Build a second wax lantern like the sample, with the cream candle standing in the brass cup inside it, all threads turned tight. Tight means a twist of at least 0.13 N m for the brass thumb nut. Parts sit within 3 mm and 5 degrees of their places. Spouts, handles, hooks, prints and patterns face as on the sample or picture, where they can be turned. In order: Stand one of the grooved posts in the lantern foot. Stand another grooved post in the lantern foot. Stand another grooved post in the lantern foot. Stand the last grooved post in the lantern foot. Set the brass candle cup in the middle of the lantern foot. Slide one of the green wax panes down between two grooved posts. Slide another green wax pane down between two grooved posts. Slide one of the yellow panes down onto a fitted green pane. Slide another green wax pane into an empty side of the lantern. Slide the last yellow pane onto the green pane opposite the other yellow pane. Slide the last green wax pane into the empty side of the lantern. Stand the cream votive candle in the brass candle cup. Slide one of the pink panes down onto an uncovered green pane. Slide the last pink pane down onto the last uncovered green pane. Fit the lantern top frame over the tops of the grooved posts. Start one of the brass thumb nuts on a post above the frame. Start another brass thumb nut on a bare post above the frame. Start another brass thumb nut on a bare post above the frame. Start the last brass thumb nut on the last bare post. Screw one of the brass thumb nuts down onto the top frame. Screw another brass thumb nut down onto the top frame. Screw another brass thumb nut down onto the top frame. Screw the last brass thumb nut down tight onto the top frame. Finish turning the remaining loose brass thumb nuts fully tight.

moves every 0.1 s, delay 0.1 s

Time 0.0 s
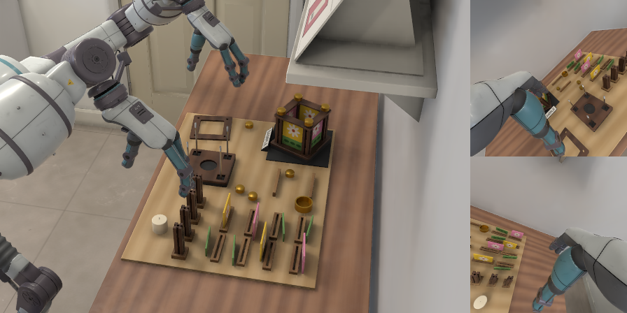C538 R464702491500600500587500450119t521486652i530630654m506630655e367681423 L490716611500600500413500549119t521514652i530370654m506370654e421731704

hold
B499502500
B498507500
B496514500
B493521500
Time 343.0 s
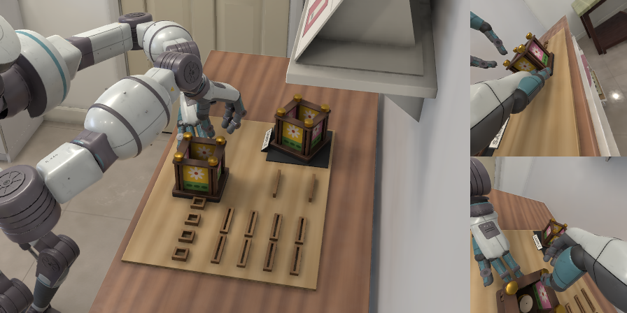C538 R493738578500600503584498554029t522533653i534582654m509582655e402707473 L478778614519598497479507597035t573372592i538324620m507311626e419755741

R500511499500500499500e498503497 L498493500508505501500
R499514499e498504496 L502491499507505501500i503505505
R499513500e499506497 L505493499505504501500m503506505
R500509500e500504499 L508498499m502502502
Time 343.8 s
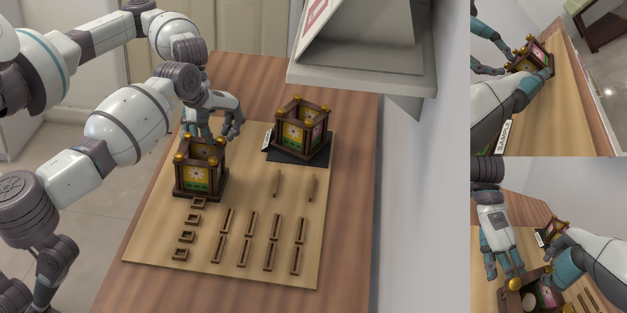C538 R493744577501600502584498554029t522533653i534582654m509582655e402709472 L481775613518598501486502599032t573372592i540325622m510315631e424743740

L501516499m496499499
L501514499
Lm497501502
Li501501501
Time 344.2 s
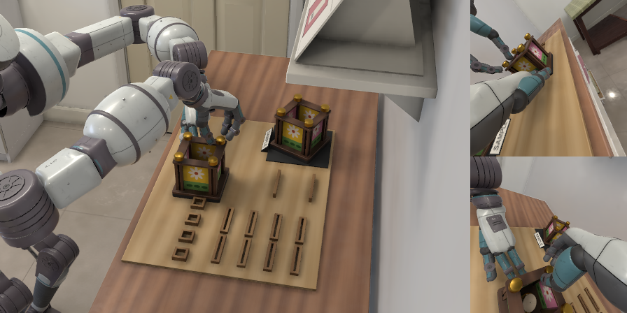C538 R493744578501600502584498554029t522533653i534582654m509582655e402709472 L481778614519598497486506599036t573372592i537321618m507310625e421749741

Lm498503503
Li501502502m498501501
Lm498502502
Li502503503m498503503
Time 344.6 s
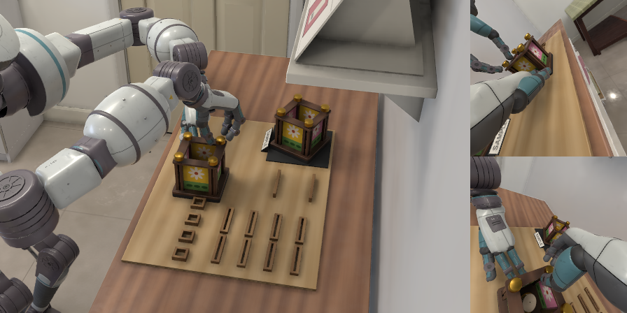C538 R493744578501600502584498554029t522533653i534582654m509582655e402709472 L481778614519598496486507599036t573372592i537321618m507309625e421751741

R502501498
R502501497 Lm497504504
Li502503504
Lm497504504
Lm497504505
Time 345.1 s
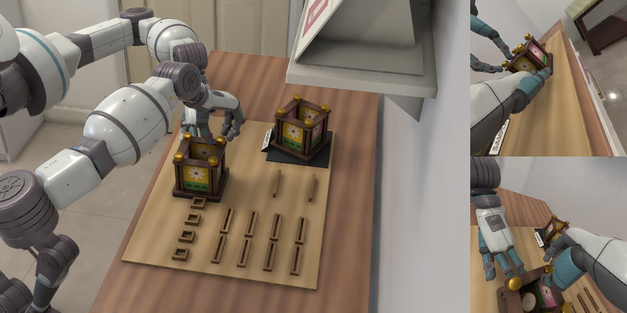C538 R493744577501600502584498554029t522533653i534582654m509582655e402709472 L481778613519598496486507599036t573372592i537322618m506310625e421750740

R501502500t500503500i499497500m500496500 Lm498505506
R501503501500499501500t500505500i499495500m500494500
R501503501m500494500 Li502504504m497503504
Rt500504500i500495500m500499499
Rt500504500i500496500
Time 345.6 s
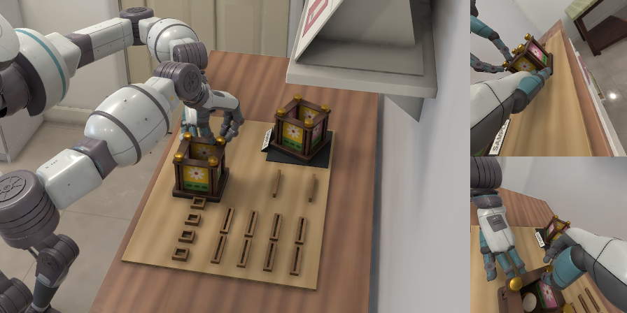C538 R493744578501600502584498555020t522537653i533578654m509578655e402709472 L481778613519598496486507599035t573372592i537322619m506311626e421750740

Rt500499500i500495500
Ri500495500
Ri500495500
R502501499500501500500i500495500 Li503504504
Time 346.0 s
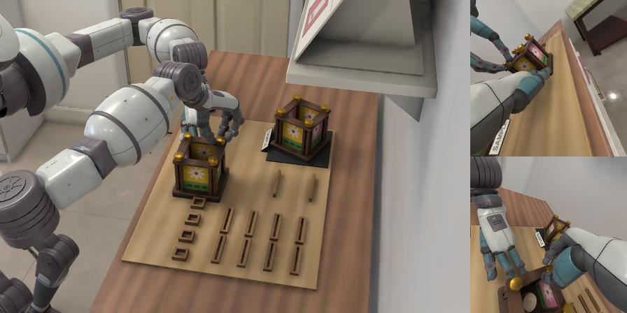C538 R492744578501600502584498555018t522537653i533572655m509579654e402709472 L481778613519598496486507599035t573372592i537323619m506311626e421751740

R502501499500504500500i500495500m499500500 Li503504505
R502501499500507500500i500495500
R502501499500510500500t500509498i499497498m500496499
R502501499500511500500t501518495i498494496m500492497
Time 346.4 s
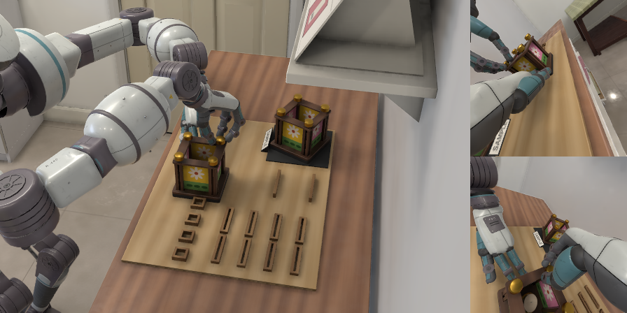C538 R493744578501600502586498550016t522537653i534567655m509579654e402708472 L481778613519598496486507599035t573372592i537322619m506310626e421751740

R502501499500512500500t501516496i499494497
R503501499500512500500t503519495i498492497m500490497
R503501498500512500500t502501500i500501501m500499500e499489503
R503501498500512500500t503505500i500498501m500495500
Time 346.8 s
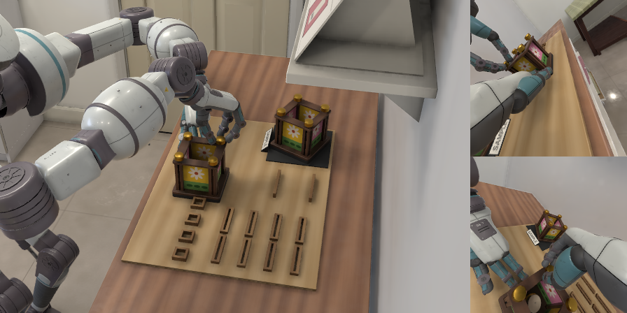C538 R493744578501600502594499535014t518538653i534566654m509580655e402705474 L481778613519598496486507599037t576373592i537322619m506310626e421750740

R503501497501512500500t504507501m500494500
R503502497501512500500t503502500i500499500m500498499
R502502498500512500500t502512497i499494498m499494497 Li503505505
R502502499499512500500t503523493i497490496m499487495
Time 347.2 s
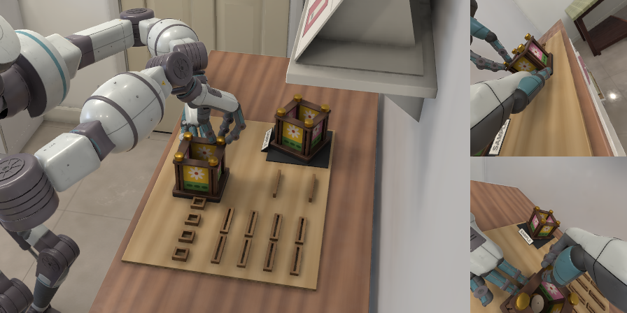C538 R493744578501600502598498518012t521540654i534565655m510579656e402701476 L481778613519598496486507599036t574373592i537322619m506310626e421751740

R503502499500512500500t503528490i497486495m499484494e501488507 Lm498504503
R503501498500512500500
R503501498500512500500t502524491i498493497
R503501499499512500500
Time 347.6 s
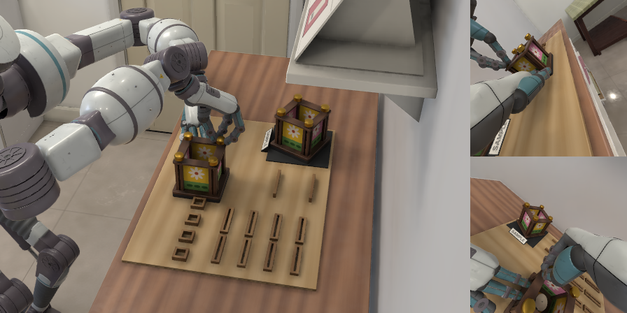C538 R493744577502600502600498500002t522545653i533557653m509577655e403697479 L481778613519598496486507599035t573372592i537323619m506311625e422751740

R503501499499512500500 Lm498502503
R503501498500511500500t503526490m498484493
R503501497500509500500 Li503505506m498503504
R503501497500506500500 Lm498505506
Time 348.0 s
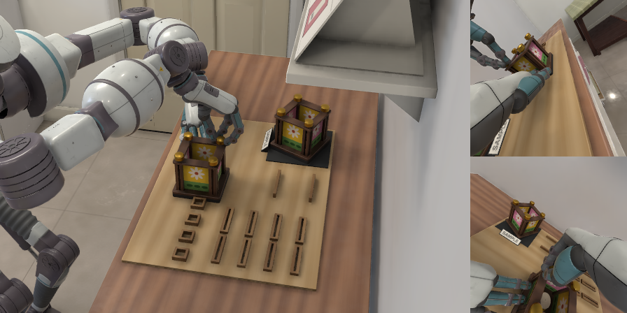C538 R493744578502600501599498484003t521544653i532556652m509579656e405694482 L481778613519598496486507599036t573372592i537322619m506310625e422750740

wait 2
Rt503521493m500485494 Li504506506
Rt501508498i499498499m500494498 Li504506506
Rt500500499i500501500m500499500
Rt500500499m499500500
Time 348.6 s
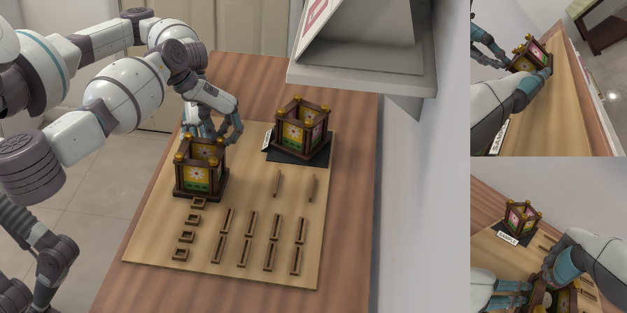C538 R493744578502600501598498479005t520543654i532556652m509580656e405694484 L481778613519598496486507599035t573372592i537323619m506310625e422750740

Rt501500500m500501500
Ri500503501
Rt501499500i501505501m500502500
Rt501496500i502513503m500506499
Rt501492499i504527504m500509498
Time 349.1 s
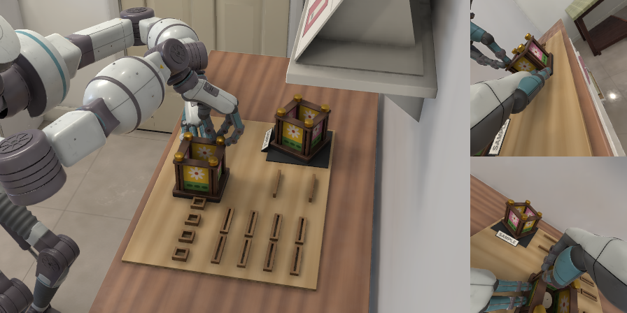C538 R493744578503600501598498478009t520540654i532556651m508582656e405694484 L481778613519598496486507599035t573372592i538323619m506310625e422750740

R503502496i501530502m501506499 Li504506507
R504502496500501501500t500497500i500528501m501501500
Ri499510500m501498500
R501501500i500498501m500497500 Li503505506m498504505
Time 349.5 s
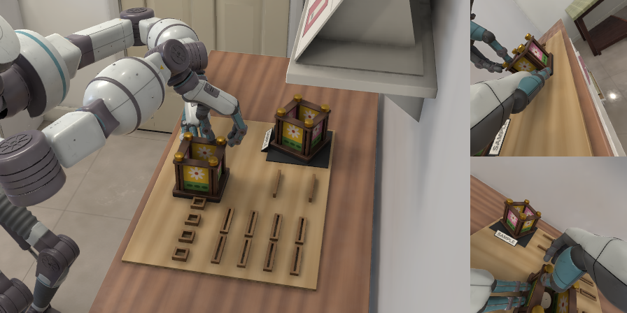C538 R494744577502600501597498478034t521533653i533586653m509589655e405694484 L481778613519598496486507599035t573372592i538323620m506311626e422751740

Ri501493501m500497500 Li503505505
Rm500497500 Li503506506
Rm500497500 Lm498504504
Rm500497500 Li503505505m498503504
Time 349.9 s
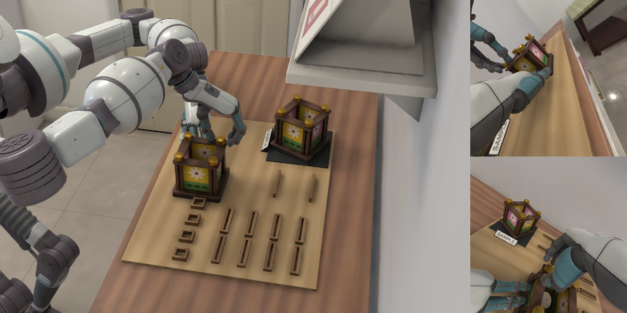C538 R494744577502600501597498478031t521533653i534583655m509586655e405694484 L481778613519598496486507599035t573372592i538323620m506311626e421751740

hold
Lm498502503
Li503505505m498507507
Lm498504503
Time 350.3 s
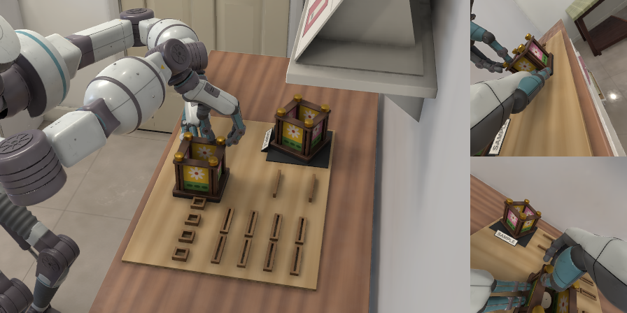C538 R494744577502600501597499478029t521533653i534582655m509583655e405694484 L481778613519598496486507599035t573372592i538323619m506310626e421751740

Lm499508508
Lm499502501
Li503503504m499501500
Li503503503m499501499
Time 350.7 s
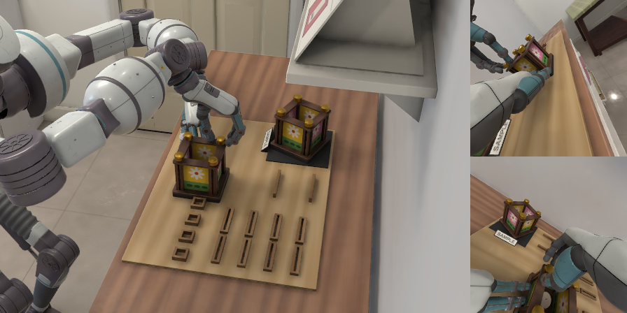C538 R494744577502600501597499478029t521533653i534582655m509583655e405694484 L481778613520598495486508599034t573372592i538324621m506312628e421752740

R502493499 Lm499501499
R500483499500497500500e496490500 Lm499506503
R492479501500484500500e490495488 Li502504505m499504502
R481482503500470500500e486507476 Lm499505504
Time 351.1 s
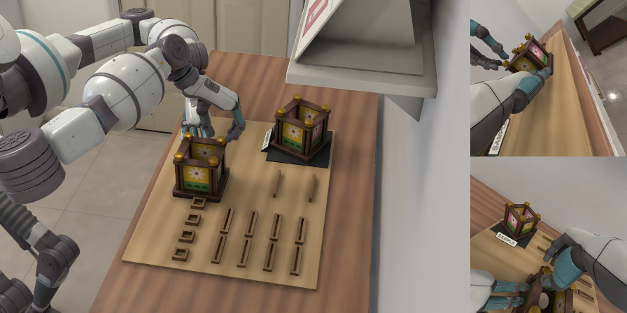C538 R493739577502600501598499482029t521533653i534582655m509583655e405692484 L481778613519598496486507599035t573372592i538322619m506311624e421751740

R468494505501461500500e482520465 Lm499503503
R459504507501459500500e483528465 Li502505506m499503504
R461508506501464500500e485528470 Lm500502503
R470508505501472500500 Li502505505m500504505
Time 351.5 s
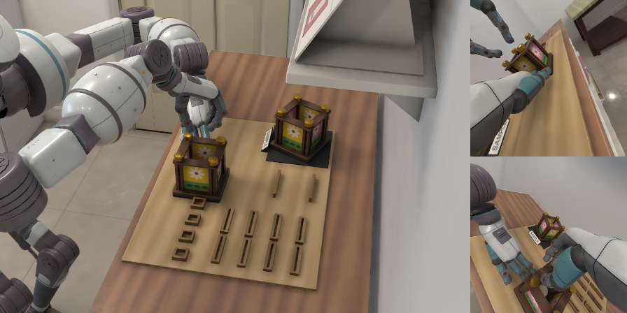C538 R479737580502600501593498536029t521533653i534582655m509583655e398698472 L481778613518598496486506599036t573372592i538322619m506311624e422750740

R484505503501484501500 Lm500504505
R495503501 Lm500504506
Li502505506m500505506
Lm500504505
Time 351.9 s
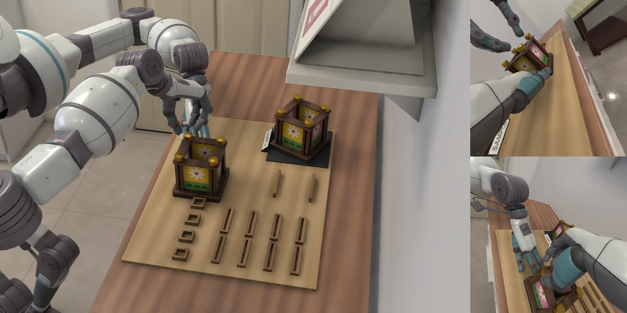C538 R472738581501600502584498554029t521533653i534582655m509583655e395704466 L481778613518598496486507599036t573372592i538322619m506310625e422750740

R501501499 Li502506506m500505506
hold
R501501500 Lm501505506
hold
R501501500 Li501506507
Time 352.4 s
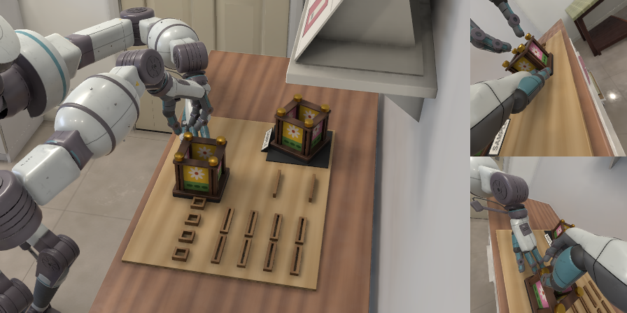C538 R472738581501600503584498554029t521533653i534582655m509583655e395704466 L481778613519598496486507599035t573372592i538323619m506311626e422750740

Lm501504505
hold
Li501506506
R501504499
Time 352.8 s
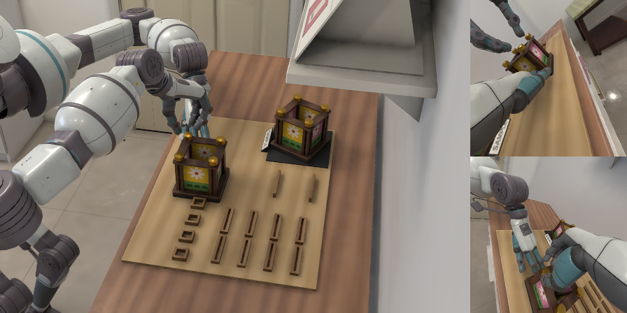C538 R472738582501600503584498554029t521533653i534582655m509583655e395704466 L481778613519598496486507599035t573372592i538323619m506311626e422751740

R502509499
R502513499
R502514499 Li501506507
R501511500t500503500i500497500m500496500
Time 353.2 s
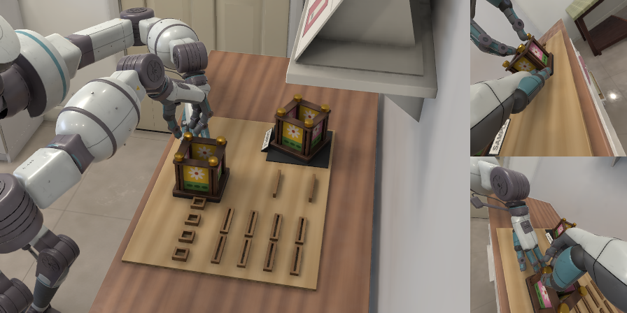C538 R472742582501600503584498554029t521533653i534582655m509583655e396706466 L481778613519598496486507599035t573372592i538323619m506311626e422751740

R500506501t500505500i500495500m500494500 Li501505506
R500503501t500505500i500495500m500494500 Lm501503504
Rt500505500i500495500m500498500 Li500506506
R501502500500499500500t500505500i500495500m500499499
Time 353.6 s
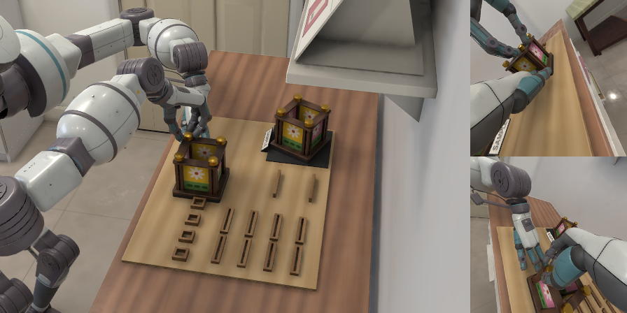C538 R472744582501600502584498554020t521537654i534577655m509578655e396708466 L481778613519598496486507599036t574373592i538323619m506310626e421751740

Rt500501500i500495500
Ri500495500
Ri499495500
R502501499500502500500i499494500
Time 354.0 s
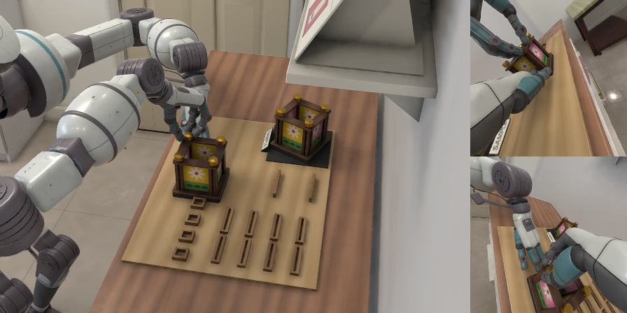C538 R472744582501600502584498554016t522538654i534571655m509579654e396708466 L481778613519598496486507599036t574373592i538323619m506310626e421751740

R502501499500504500500i500494500
R502501500500507500500t500510498i499497499m500496499e499492501 Lm502503503
R502501499500510500500t501519495i498494497m499492497
R502501499500511500500t502526492i498491496m499488496 Li500505506
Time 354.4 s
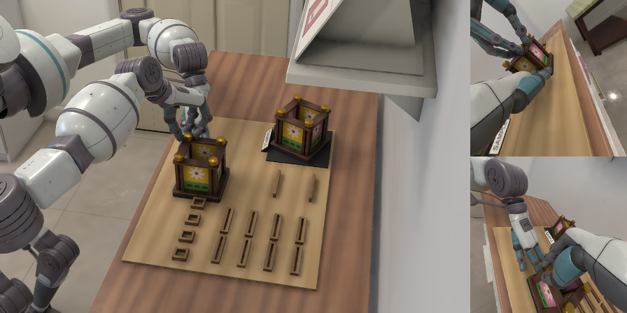C538 R472744582502600502588497548015t521538654i533567655m509579655e396706466 L481778613519598496486507599036t575373592i538323619m506310626e421751740

R502501499500511501500t501504499i500499500m500498500 Lm502503503
R503501498500512501500t502507499i500498500m500495500 Lm502503503
R503501498500512500500t502509500 Li500506507
R503501498500512500500t502509499m499494499e501489505
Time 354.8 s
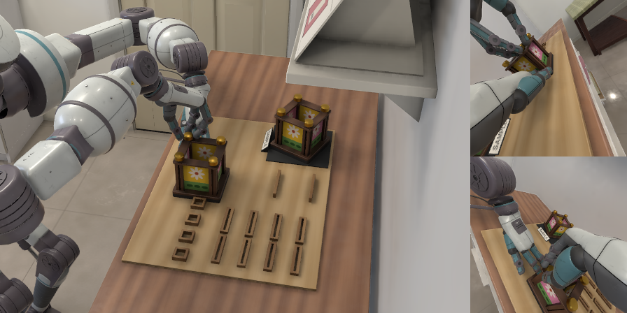C538 R472744582502600502595497532014t519538654i533565655m510580655e397703468 L481778613519598496485507599037t576373592i538322619m506310625e422750740

R503502497500512501500t502511499i500499500m499492499 L501507499
R503503497500512501500t502513499 Lm502504504
R503502498500512501500t502514497i499496499m500494498
R503503497500512500500t503525492i498492497m499487495 Li500505506
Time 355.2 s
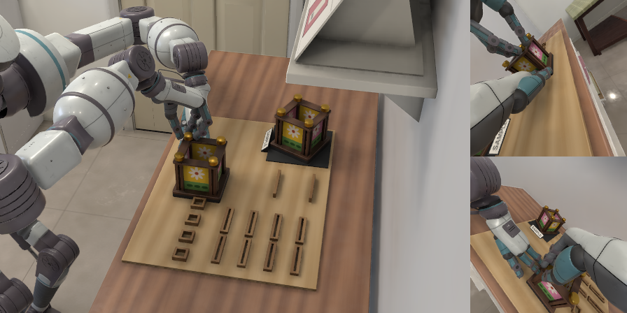C538 R472744582502600502599498516014t519539656i534566655m509581657e397699471 L481778613519598496485507599037t576373592i537322619m506310625e422750740

R503503497500512500500t505535488i497487495m499481493 Lm503505506
R503503497500512501500t506536487m499481492e503489509 Li500506507
R503503497500512501500 Li501507507
R503502497500512501500 Li501507507m503504505
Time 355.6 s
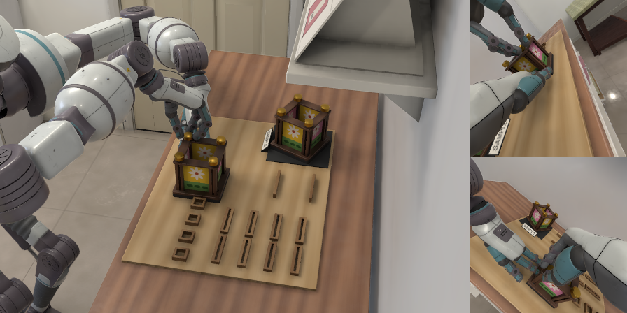C538 R472744582503600502600497499012t518539655i534563654m511581656e399695474 L481778613519598496486507599037t576373592i537322620m506310625e422750740

R503502496500512501500
R503502496500512501500 Li500506506
R503502496499513501500t507535488
R503502495499512501500
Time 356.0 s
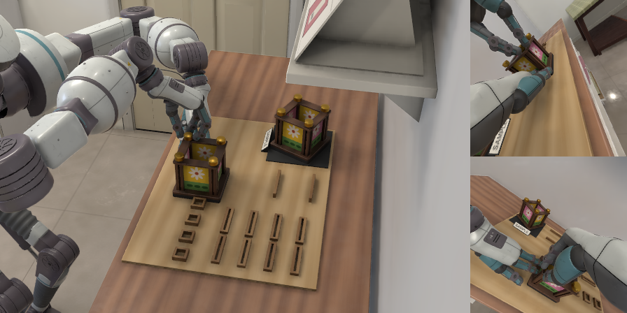C538 R473744583503600502598497483012t517539655i534561654m512582656e401692478 L481778613519598496485507599037t576373592i538323619m506310626e422750740

R503502495500510501500i497492496
R503502495500507501500
R502502495500504501500
Lm502505505
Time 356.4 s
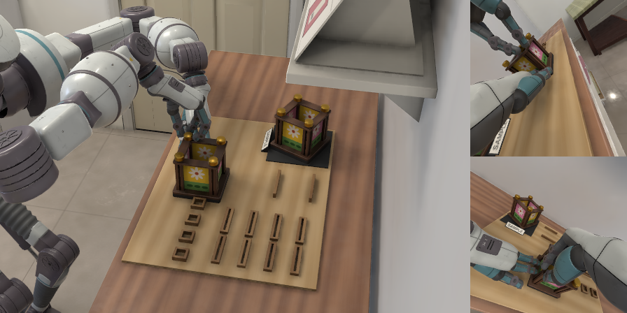C538 R473744583503600501596497472011t516539655i533559653m512582656e402690482 L481778613519598496485507599037t576373592i538322619m507310625e422749740

R502502494
hold
Rt507532489i498496498m497481493 Lm502505506
Rt505519493i500506500m497488495 Li500506507
Rt504501498i502520503m498497498
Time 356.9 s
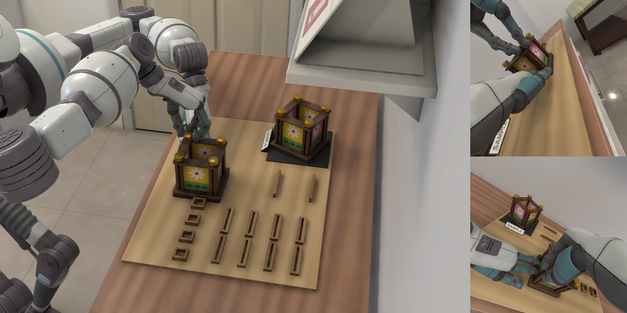C538 R473744583503600501596497471010t518540655i533559653m511582656e403690482 L481778613519598496485507599037t576373592i538322619m506310625e422749740

Rt504494498i502523502m498500498
Ri501520503
Rt500493500i500513501
Ri500503500m500501500 Li499506507
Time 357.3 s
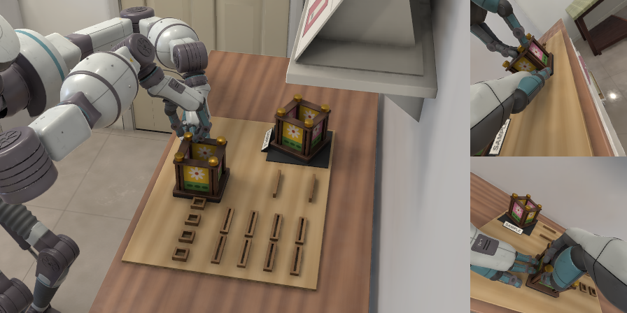C538 R473744581503600501596497471026t522535653i534580654m509582654e402690481 L481778613519598496485507599035t573372592i538323620m506311626e422750740

hold
hold
hold
Li500506506m502504504
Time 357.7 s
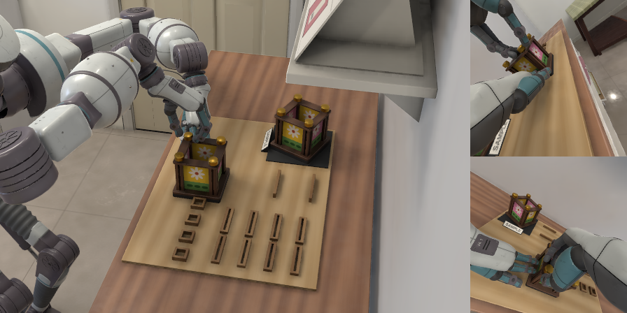C538 R473744581503600501596498471029t521533653i534582654m509583654e402690481 L481778613519598496486507599035t573372592i537323620m506311627e422750740

hold
Li500505504
Li500505505
hold
Li500506506
R501498500 Li500506506m503504504
R501491500e497491502
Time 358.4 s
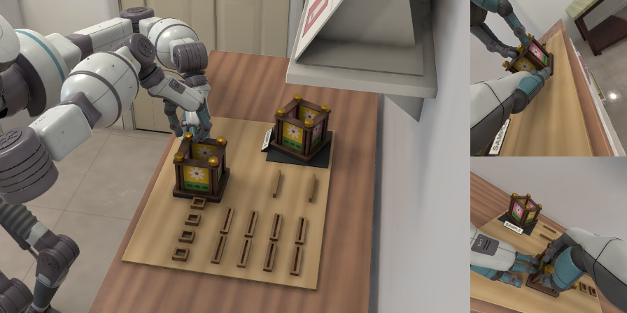C538 R473744581503600501596498471029t521533653i534582654m509583654e402690481 L481778613519598496486507599035t573372592i538323619m506311626e422750740

R502485499
R502483499 Lm503504505
R501487499 Lm503505506
R501494500 Li500506507m503504505
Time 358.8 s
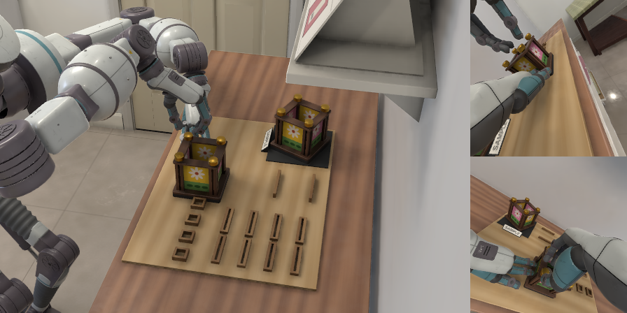C538 R473738581503600501596498471029t521533653i534582654m509583654e401687482 L481778613519598496485507599035t573372592i538323619m506311626e422750740

hold
Li499507508
R502501499 Li499506507
hold
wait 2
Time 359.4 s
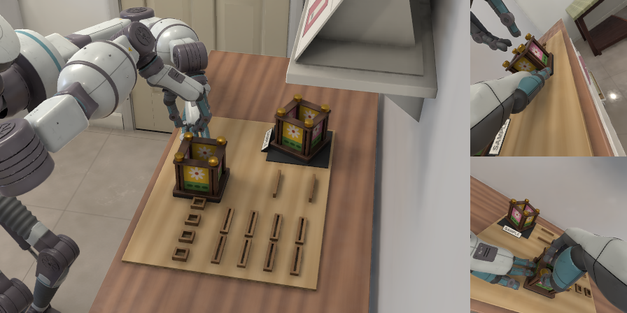C538 R473737581503600501596498471029t521533653i534582654m509583654e401686482 L481778613519598496485507599035t573372592i537323620m506311626e422750740

R502501499 Lm503503504
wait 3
R500499491t500497500i500504500m500503500 L501500500
R498496480500499500500t500493500i500507500m500507500 L501493500
R494493465500497501500t500490500i500510500m500510500e478503470 L501487500
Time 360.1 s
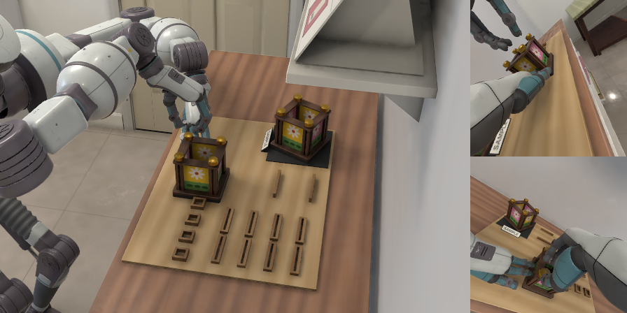C538 R473736579503600501596498471033t521532653i534585654m509585654e400686481 L481777613518598497485506599034t573372592i538324621m507311627e422750740

R491490454500495501500e469504461 L500483503m501504503
R490488448501495501500e464508457 L502479514i500499499m499499498
R489488447501495500500e461509458 L505475525i501495495m498496496
R490489447500495501500 L507469530i501495494m498496496
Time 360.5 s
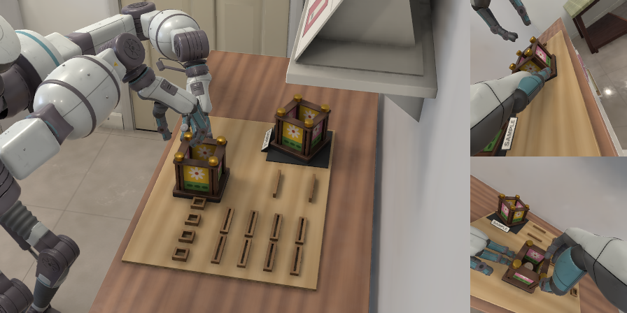C538 R469732559502600502597499477050t521523653i534593654m509593654e388688466 L482769617518598501486501599032t573372592i537327625m508313629e424745740

R490488447500495501500 L507463530i500497496
R490488446500495501500e460512467 L507457528
R490488446500495501500e460508472 L506455526
R490488448500496501500 L504461521
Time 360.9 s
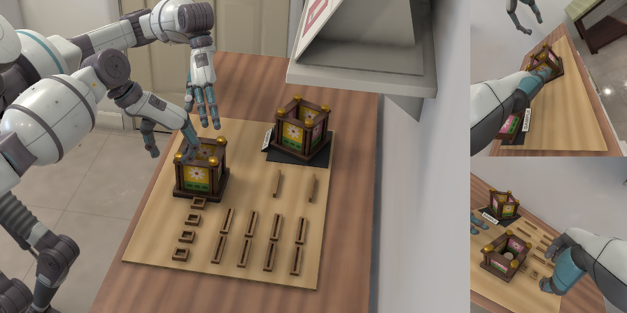C538 R465727536501600502599499485050t521523653i534593654m509593654e371693450 L485753630518598501486501599035t573372592i537323620m507311626e422752740

R491489451500496501500 L503472516
R493492462500497500500 L503485509
R496495474500498500500
R498498488 L501500501
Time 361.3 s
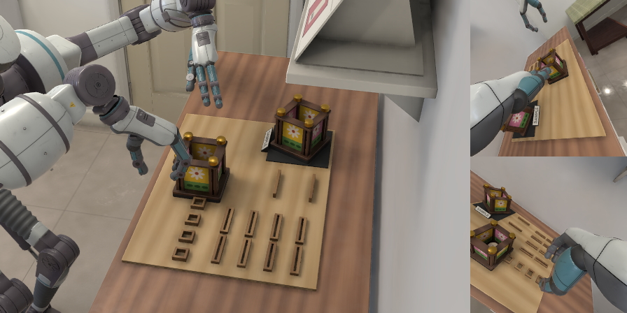C538 R461723518501600502600499491050t521523653i534593654m509593654e357698440 L486742635518598502486501599035t573372592i537323619m507310626e423749740

R500499497
hold
hold
hold
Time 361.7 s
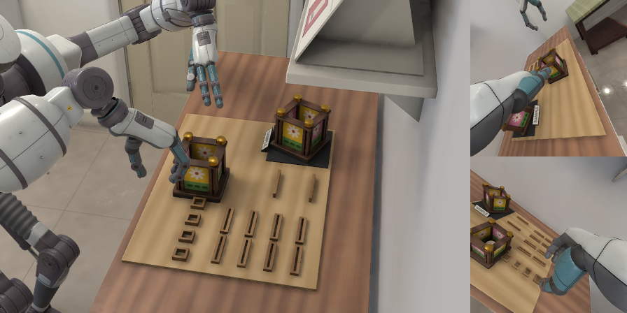C538 R461722516500600502600500491050t521523653i534593654m509593654e355699439 L486742636518598502485501599035t573372592i537323619m507310626e423748740

hold
R499500501
R498500501
hold
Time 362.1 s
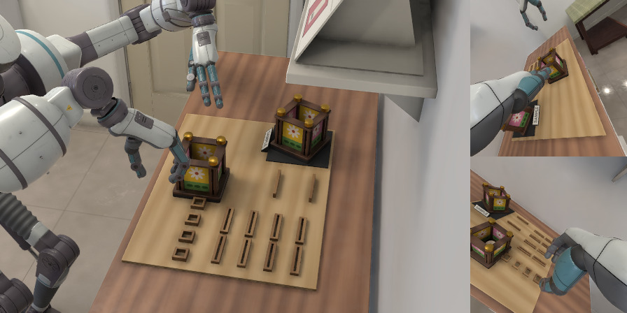C538 R461722516500600502600500491050t521523653i534593654m509593654e355699439 L486742635518598502485500599035t573372592i537323619m507310626e423748740

hold
hold
hold
hold
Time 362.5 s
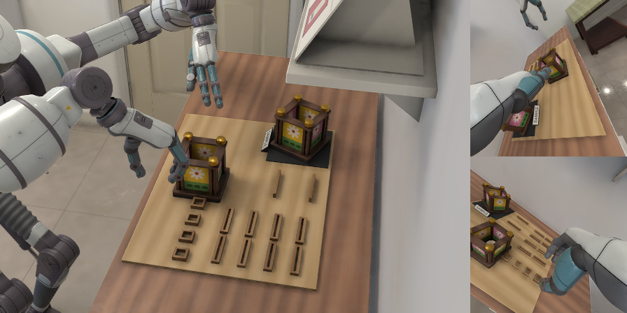C538 R460722516500600502600500491050t521523653i534593654m509593654e354699439 L486742635518598502485500599035t573372592i537323619m507310626e423748740

hold
hold
hold
hold
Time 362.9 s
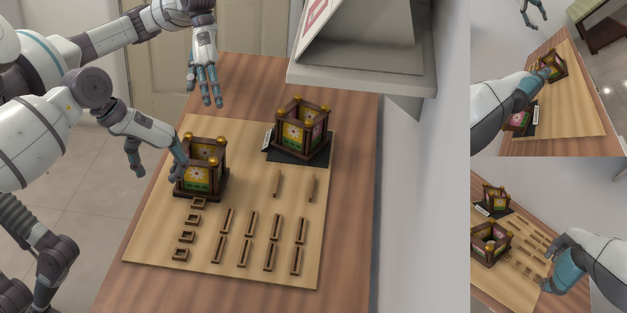C538 R460722516500600502600500491050t521523653i534593654m509593654e354699439 L486742635518598502485500599035t573372592i537323619m507310626e423748740

done
